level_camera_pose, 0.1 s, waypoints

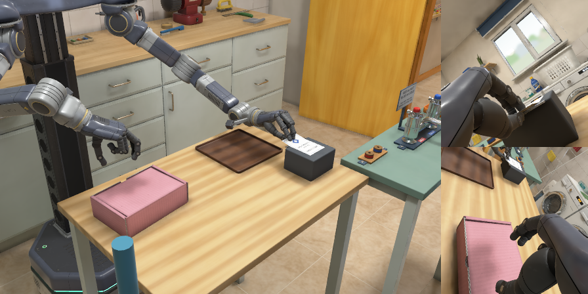R -261 576 989, 14 99 4, 96 -14 25, 64, tips 15 7 124, 24 87 125, 6 86 125, -9 41 66, -21 39 59. L 230 657 1261, 60 50 -62, -34 87 36, 0, tips 15 -40 123, 22 -52 126, 6 -52 124, -10 -40 63, -21 -39 57. Base. Camera 741, 0 48 88, 100 -1 0
R435644497514599504596486525064t500500500i500500500m500500500r500500500l500500500 L557664565560550438466587536000t500500500i500500500m500500500r500500500l500500500 B500500500

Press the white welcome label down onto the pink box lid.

R435644497513599504596486524059t500504500i500496500m500496500 L557665566560550438465587536000t503481492i498514494m500507496r500500498l501500497
